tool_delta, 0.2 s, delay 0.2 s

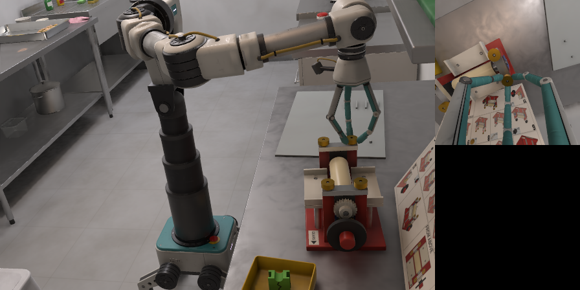R 250 555 1020, 0 100 0, 90 0 45, 22, tips 0 -18 199, 16 8 199, -14 9 199. Base. Camera 727, -6 46 89, 99 13 0

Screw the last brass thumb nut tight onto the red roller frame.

R499500500500500444506t500496500i503502500m497502500 B500500500
